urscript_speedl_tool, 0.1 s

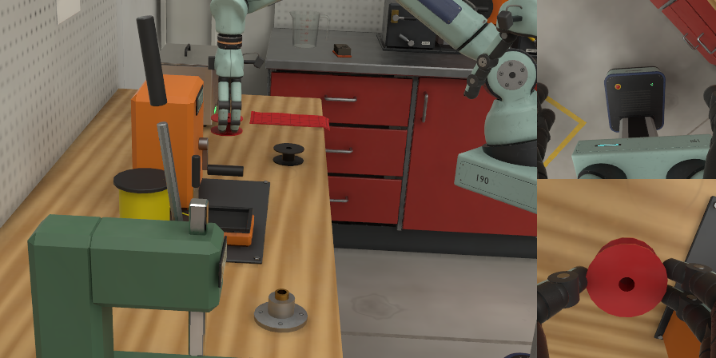R -79 573 1883, -1 100 0, 13 0 -99, 70, tips 0 -48 176, 15 45 178, -15 46 178. L 441 347 1315, 0 100 0, -68 0 73, 152, tips 0 92 177, 15 -91 178, -15 -91 178. Camera 699, 1 36 93, 100 -4 0

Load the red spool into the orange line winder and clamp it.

speedl(in_tool([0.012, 0.235, -0.027, 0.00, 0.00, 0.00]), a=5) # right
rq_move(162) # right
set_thumb([0.000, 0.000, 0.000]) # right
set_index([0.000, 0.000, 0.000]) # right
set_middle([0.000, 0.000, 0.000]) # right
speedl(in_tool([0.000, 0.000, 0.000, 0.00, 0.00, 0.00]), a=5) # left
rq_move(0) # left
set_thumb([0.000, 0.000, 0.000]) # left
set_index([0.000, 0.000, 0.000]) # left
set_middle([0.000, 0.000, 0.000]) # left
